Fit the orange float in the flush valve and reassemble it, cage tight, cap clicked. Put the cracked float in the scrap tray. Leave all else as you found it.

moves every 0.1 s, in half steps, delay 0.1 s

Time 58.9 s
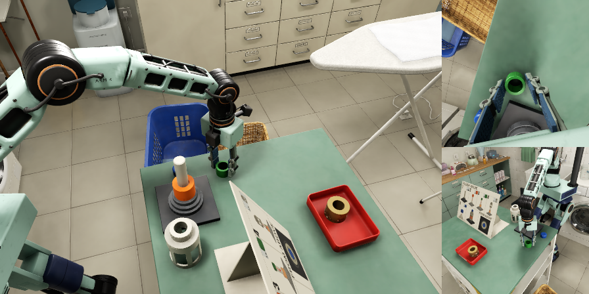C547 R498694411500600500581500441042e426586376

hold
hold
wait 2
R500486500
R500468500
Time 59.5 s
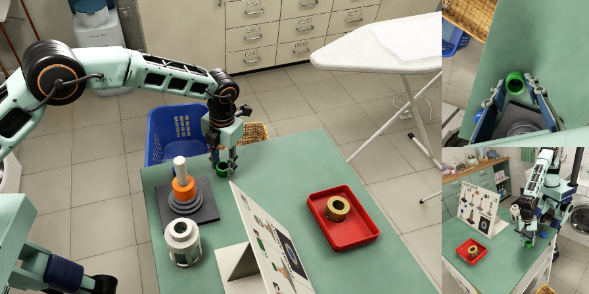C547 R498694411500600500581500441041e426586376

R498444499500498500500
R497428497500496500500
R494414492500494500500
R489406488499494502500
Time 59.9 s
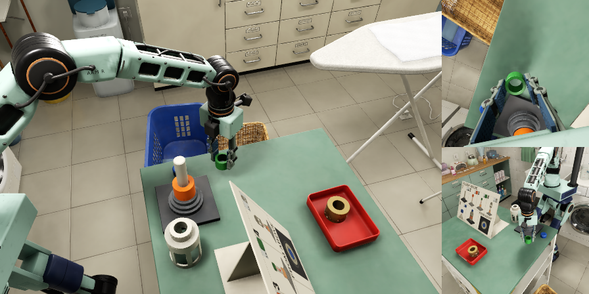C547 R497681411501600500582500443041e423578373

R484404481499492502500
R478408476499492502500
R470412467500492500500
R461416459500492500500
